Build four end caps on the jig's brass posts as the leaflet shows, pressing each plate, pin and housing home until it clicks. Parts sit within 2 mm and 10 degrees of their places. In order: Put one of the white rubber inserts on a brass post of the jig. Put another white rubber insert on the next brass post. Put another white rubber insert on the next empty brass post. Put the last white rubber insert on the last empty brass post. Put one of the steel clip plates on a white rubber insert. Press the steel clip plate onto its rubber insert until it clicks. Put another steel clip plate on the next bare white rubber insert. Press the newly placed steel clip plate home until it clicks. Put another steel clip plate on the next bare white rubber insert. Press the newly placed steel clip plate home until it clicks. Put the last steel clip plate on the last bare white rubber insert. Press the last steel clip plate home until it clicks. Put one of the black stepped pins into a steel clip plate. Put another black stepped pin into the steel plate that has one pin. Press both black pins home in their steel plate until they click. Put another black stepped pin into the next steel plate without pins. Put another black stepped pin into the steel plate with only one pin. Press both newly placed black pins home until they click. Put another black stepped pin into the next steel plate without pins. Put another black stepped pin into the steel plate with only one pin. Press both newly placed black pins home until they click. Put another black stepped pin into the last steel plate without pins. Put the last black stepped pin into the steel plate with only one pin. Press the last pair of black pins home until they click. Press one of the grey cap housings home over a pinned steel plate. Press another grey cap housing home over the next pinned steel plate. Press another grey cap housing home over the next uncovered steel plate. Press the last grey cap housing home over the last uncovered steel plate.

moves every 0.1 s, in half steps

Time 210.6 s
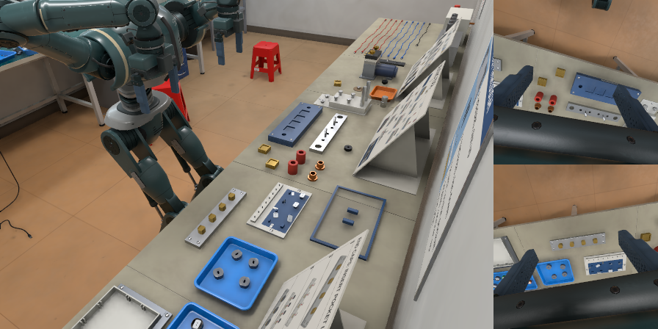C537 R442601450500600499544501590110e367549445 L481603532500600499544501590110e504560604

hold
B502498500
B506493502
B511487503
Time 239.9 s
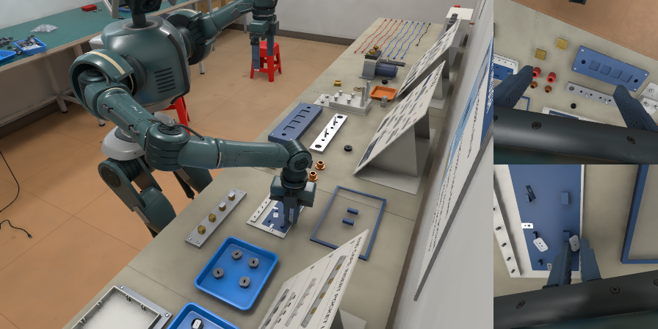C537 R524679420499600500596501472013e455603403 L508603523500600499538501592110e511568596

R500500500500500500497
hold
hold
hold
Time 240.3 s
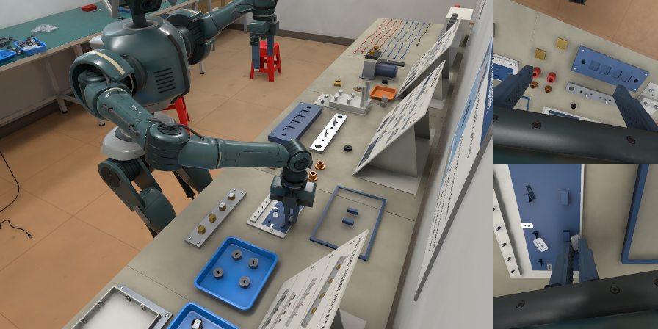C537 R524679420499600500596501472009e455603403 L508603523500600499538501592110e511568596

hold
hold
hold
hold
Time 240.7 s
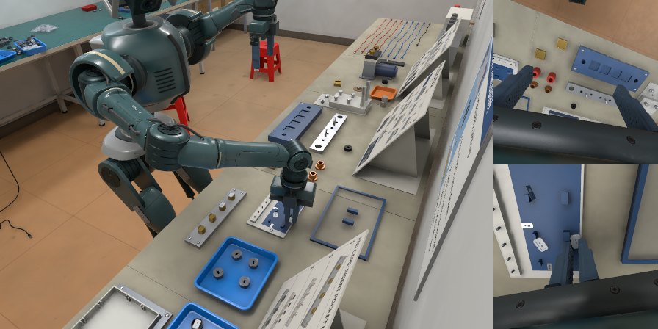C537 R524679420499600500596501472009e455603403 L508603523500600499538501592110e511568596

R500500500500500500511
hold
hold
hold
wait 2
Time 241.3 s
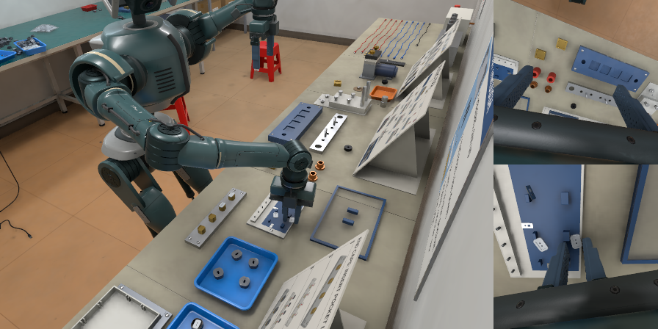C537 R524679420499600500596501472020e455603403 L508603523500600499538501592110e511568596

R500494500
R500488500
R500482500
R500480500
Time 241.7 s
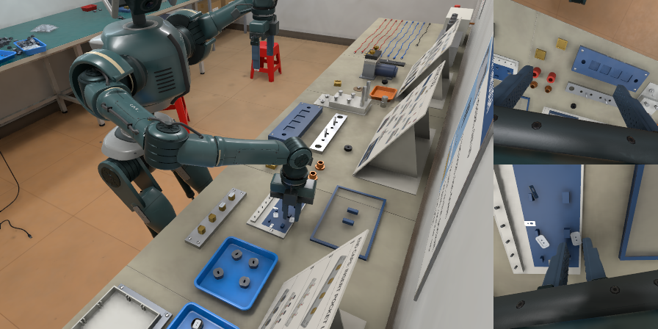C537 R524676420499600500596501472020e455602402 L508603523500600499538501592110e511568596

hold
R500500500
hold
hold
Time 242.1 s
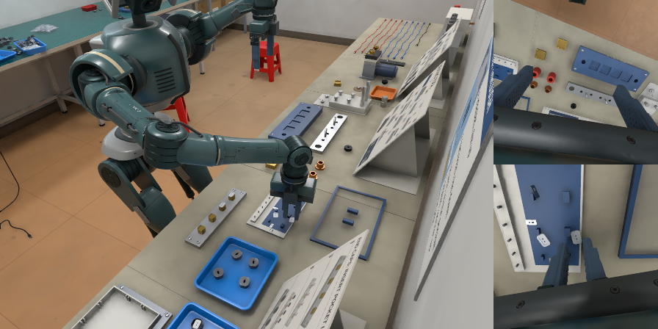C537 R524676420499600500596501472020e455601402 L508603523500600499538501592110e511568596

hold
R502498501500472500507
R503496500500444500500
R504496501500434500500
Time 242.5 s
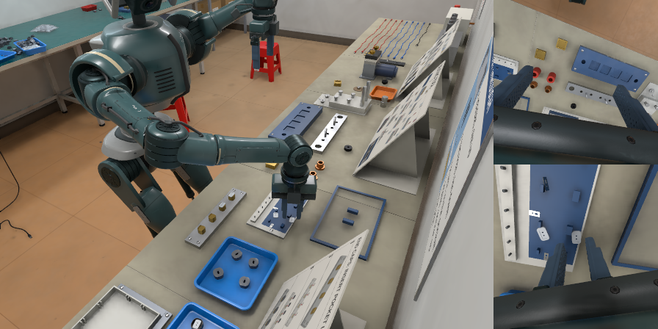C537 R525675420498600499600502498027e455601402 L508603523500600499538501592110e511568596

R504498501500434500500
R504500501500432500500
R504500501500432500500
R504500501500432500500
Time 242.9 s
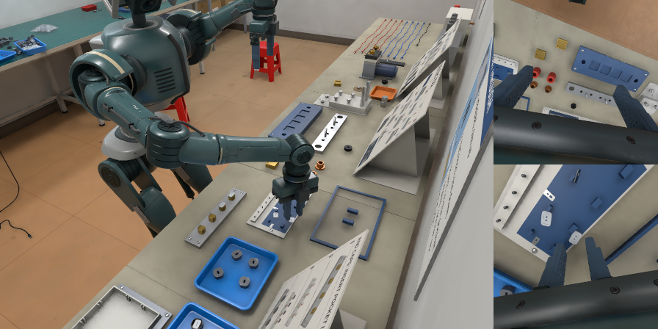C537 R526675421499600499588502548027e456601403 L508603523500600499538501592110e511568596

R503500500500432500500e505492504
R503500500500434500500
R504498501500434500500
R503502503500434500500
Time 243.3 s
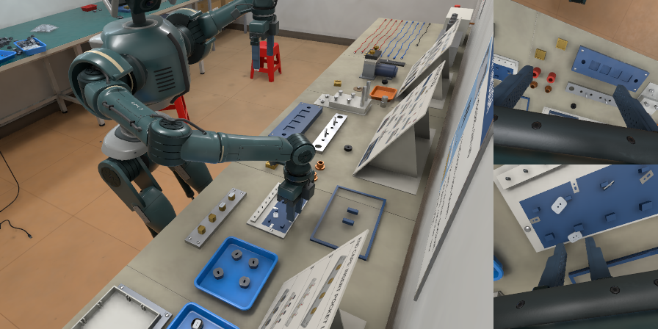C537 R526675421499600498553502585027e457601404 L508604523500600499538501592110e511568596

R504502501500438500500
R503504500500462500500
R500506500
hold
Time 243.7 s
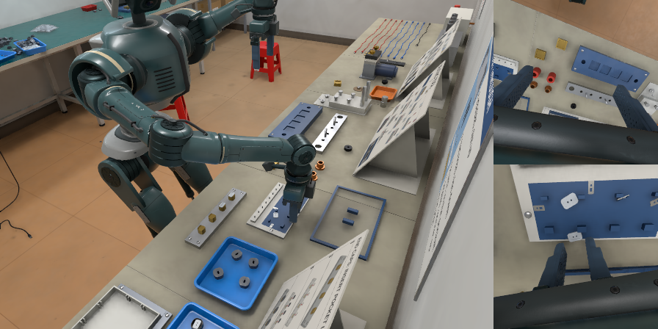C537 R527676421499600498532502595027e457601404 L508603523500600499538501592110e511568596

hold
hold
R500514500
R500526500501500498500
R500522500
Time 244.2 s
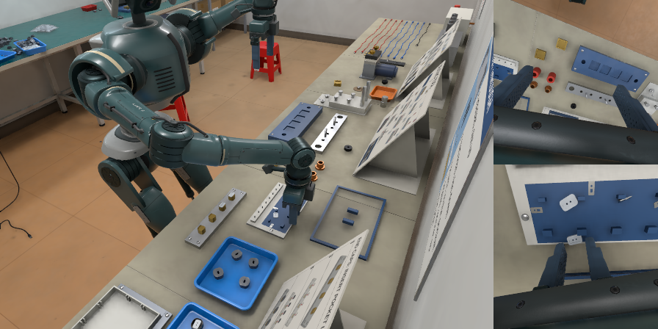C537 R527679421499600499532502595027e457603405 L508603523500600499538501592110e511568596

R501510498
R500504500
hold
R500500500500500500497
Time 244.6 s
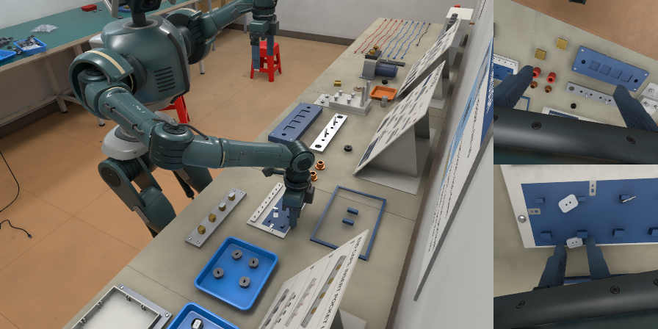C537 R527680421500600499532501595027e457604405 L508603523500600499538501592110e511568596

R500500500500500500496
hold
R500500500500500500497
hold
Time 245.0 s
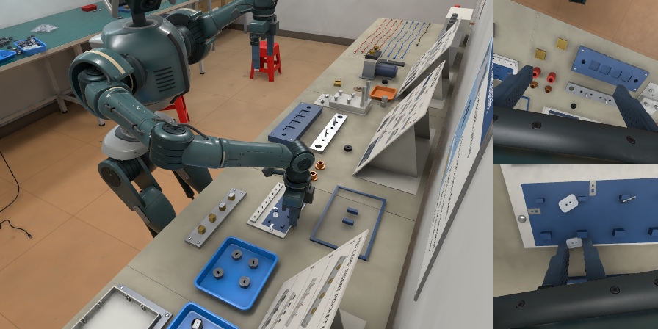C537 R527680421500600499532501595020e457604405 L508603523500600499538501592110e511568596

R500500500500500500497
hold
hold
R500500500500500500496
R500500500500500500509
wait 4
R500500500500500500510
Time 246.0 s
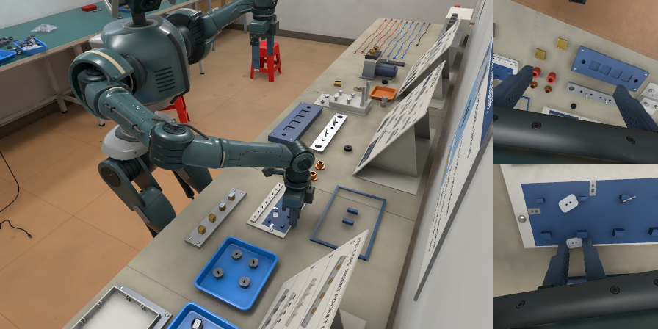C537 R527680421500600499532501595020e457604405 L508603523500600499538501592110e511568596

R500500500500500500507
hold
hold
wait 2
R500494500
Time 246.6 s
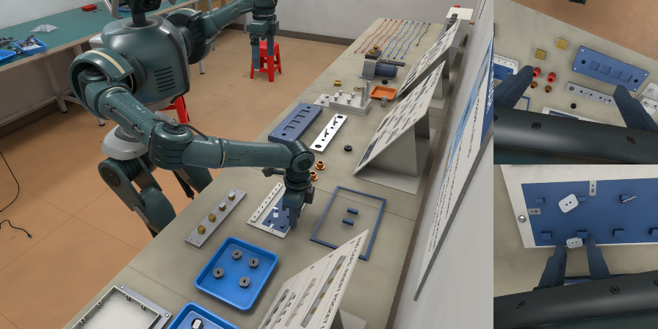C537 R527680421500600499532501595027e457604405 L508603523500600499538501592110e511568596

R500488500
R500478500
R500472500
hold
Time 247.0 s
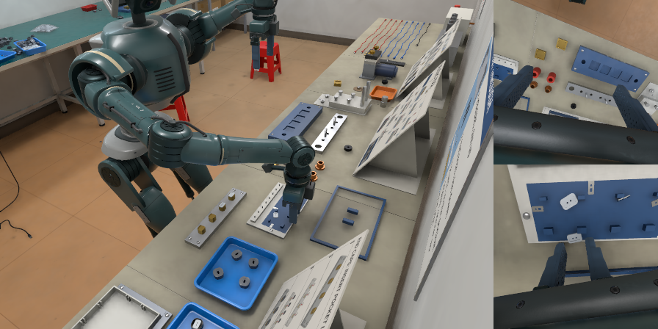C537 R527676421500600499532501595027e457601404 L508603523500600499538501592110e511568596

R500500500
hold
hold
hold
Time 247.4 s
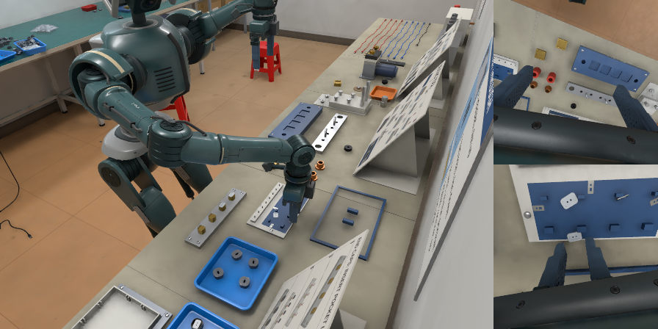C537 R527676421500600499532501595027e457602404 L508603523500600499538501592110e511568596

R498514499499506502500
R498526499499512502500
R500524500
R500512500
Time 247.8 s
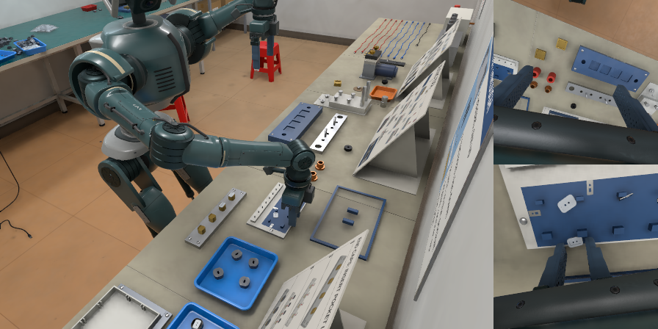C537 R527680421499600498537502593027e457603405 L508604523500600499538501592110e511568596

hold
hold
hold
R500500500500500500497
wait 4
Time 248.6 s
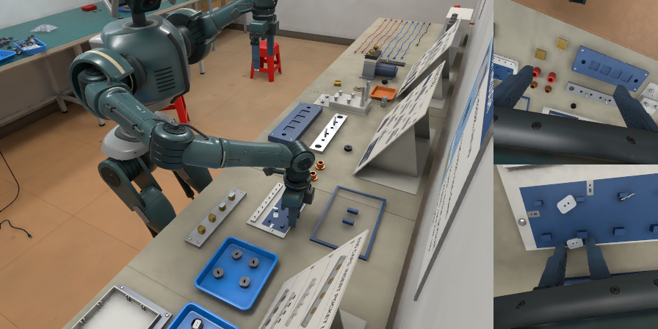C537 R527680421499600498537502593025e457604405 L508603523500600499538501592110e511568596

hold
R500500500500500500497
hold
R500500500500500500497
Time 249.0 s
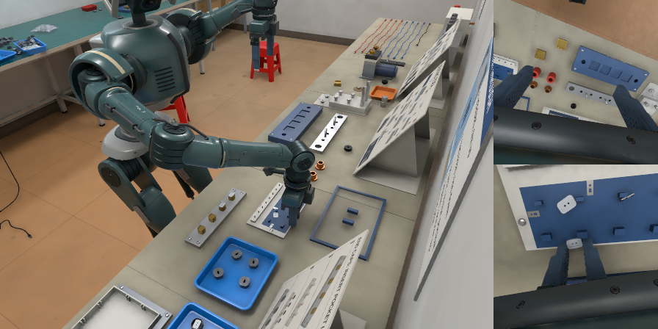C537 R527680421499600498537502593019e457604405 L508603523500600499538501592110e511568596

hold
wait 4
R500494500
R500486500
R492472501
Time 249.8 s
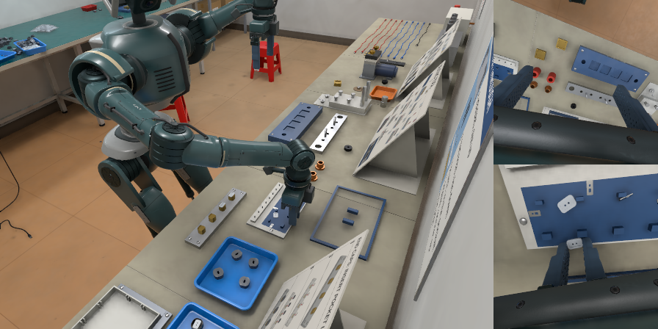C537 R527679421499600498537502593020e457603405 L508603523500600499538501592110e511568596

R476460501500502497500
R443464499498506496500
R410476497497506495500
R395486497498506493500
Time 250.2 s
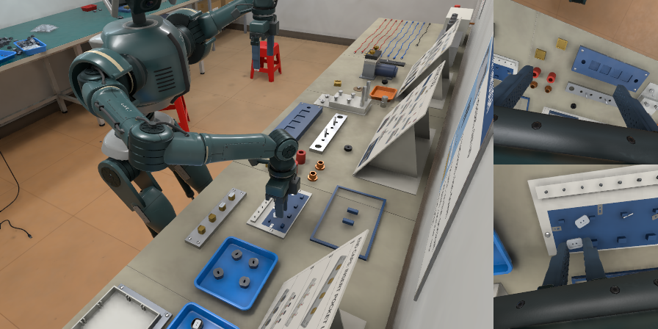C537 R515672421502600497540502592020e447598395 L508604523500600499538501592110e511568596

R392492498498508493500
R391498499495508493500
R392500500495508493500e413488463
R393500499497508495500
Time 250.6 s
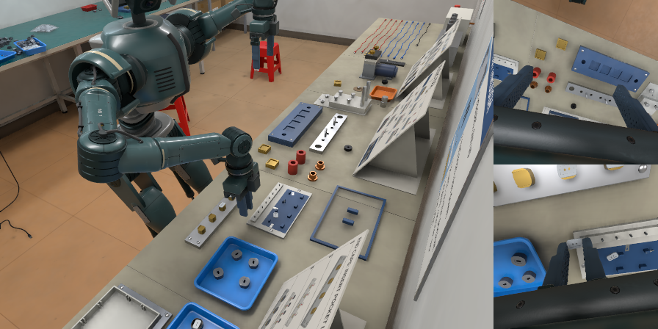C537 R491670421509599493545502589020e426595385 L508604523500600499538501592110e511568596

R398500497498508493500
R418502498497506495500
R442506501497504497500
R470508501
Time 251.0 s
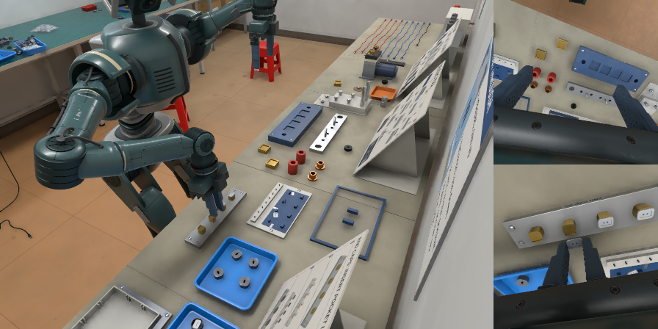C537 R473671421513599490550502587020e410596381 L508603523500600499538501592110e511568596

R490510499
R500508500
hold
hold
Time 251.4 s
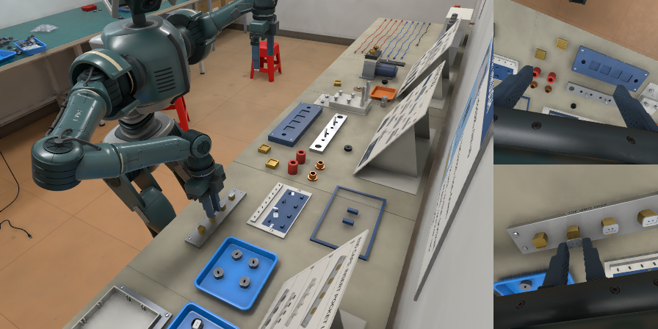C537 R472672421512599490550502587020e409596381 L508603523500600499538501592110e511568596

hold
R498506499501502498500
R498512499
R500514500
R500512500502500501500
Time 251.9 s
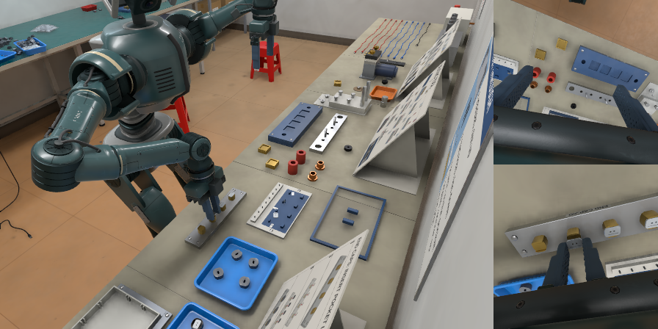C537 R472674421513599491550501586020e409597381 L508603523500600499538501592110e511568596

R497506500
R494502500
R495500503
R499500504
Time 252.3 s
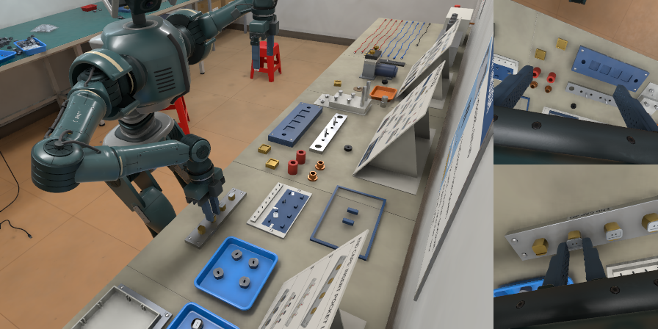C537 R471675421513599491550501586020e409598381 L508603523500600499538501592110e511568596

R497500503
R496500502500500500500
hold
hold
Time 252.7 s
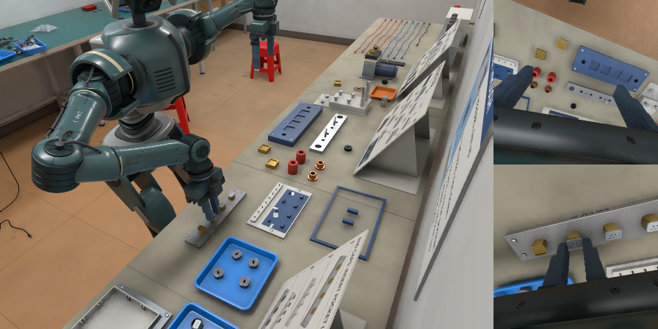C537 R471675421513599491551501586020e409598381 L508604523500600499538501592110e511568596

hold
R496500502502500501505
hold
R499500502
hold
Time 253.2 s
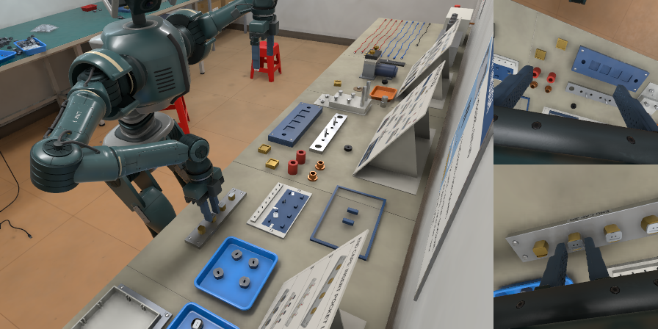C537 R471675421513599492551501586025e408598381 L508603523500600499538501592110e511568596

hold
hold
R500494500
R503488500500502500495
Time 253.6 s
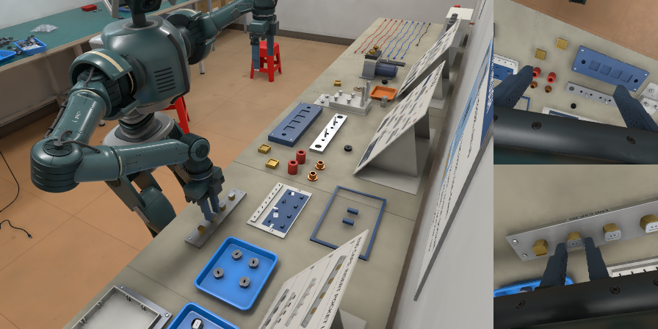C537 R471674421513599492551501586025e408597381 L508603523500600499538501592110e511568596

R520482501502514501500
R540480505503530503500
R570486510505550504500
R593494511509566505500e598494523
